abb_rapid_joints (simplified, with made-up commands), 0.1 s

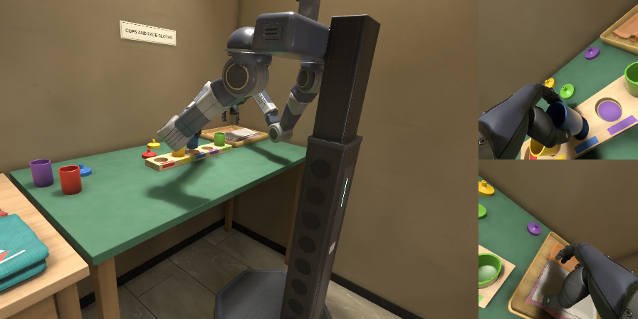R joints 22 37 -9 92 13 -92 -8, 568 -300 137, 0 0 -100, 100 0 0, 76, tips 15 1 124, 24 92 126, 6 92 125, -10 41 66, -22 39 60. L joints 12 51 -66 92 14 -90 58, 533 3 112, 5 0 -100, -100 1 -5, 49, tips 15 -13 124, 24 -76 125, 7 -78 125, -10 -42 56, -22 -42 51. Torso joints 575. Base. Camera -380 798 417, 59 -74 -33, -77 -64 7
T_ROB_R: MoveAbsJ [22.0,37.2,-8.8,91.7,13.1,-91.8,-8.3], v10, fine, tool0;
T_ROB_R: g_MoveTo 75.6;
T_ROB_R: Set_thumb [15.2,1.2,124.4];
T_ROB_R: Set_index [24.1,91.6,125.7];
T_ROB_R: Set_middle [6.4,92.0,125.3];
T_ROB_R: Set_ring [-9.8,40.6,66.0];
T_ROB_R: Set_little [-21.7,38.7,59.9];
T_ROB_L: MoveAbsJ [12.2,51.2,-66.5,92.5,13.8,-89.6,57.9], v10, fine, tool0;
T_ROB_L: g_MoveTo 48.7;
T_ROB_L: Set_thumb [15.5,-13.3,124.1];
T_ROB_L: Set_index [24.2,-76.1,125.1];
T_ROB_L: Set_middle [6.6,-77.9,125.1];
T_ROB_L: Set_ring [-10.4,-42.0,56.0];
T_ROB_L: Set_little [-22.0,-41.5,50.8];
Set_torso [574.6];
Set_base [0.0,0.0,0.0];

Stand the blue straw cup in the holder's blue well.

T_ROB_R: MoveAbsJ [22.0,37.1,-8.8,91.6,13.1,-91.6,-8.3], v10, fine, tool0;
T_ROB_R: g_MoveTo 76.2;
T_ROB_R: Set_thumb [15.3,1.3,124.4];
T_ROB_R: Set_index [24.0,91.8,125.6];
T_ROB_R: Set_middle [6.3,92.5,125.3];
T_ROB_R: Set_ring [-9.9,40.6,65.5];
T_ROB_R: Set_little [-21.5,38.7,60.0];
T_ROB_L: MoveAbsJ [13.0,49.0,-68.0,93.3,12.1,-88.8,58.6], v150, fine, tool0;
T_ROB_L: g_MoveTo 33.7;
T_ROB_L: Set_thumb [16.2,-28.3,122.1];
T_ROB_L: Set_index [23.5,-68.9,124.0];
T_ROB_L: Set_middle [6.4,-69.3,123.1];
T_ROB_L: Set_ring [-10.6,-42.2,55.9];
T_ROB_L: Set_little [-21.2,-40.7,51.2];
Set_base [0.0,-0.1,0.0];
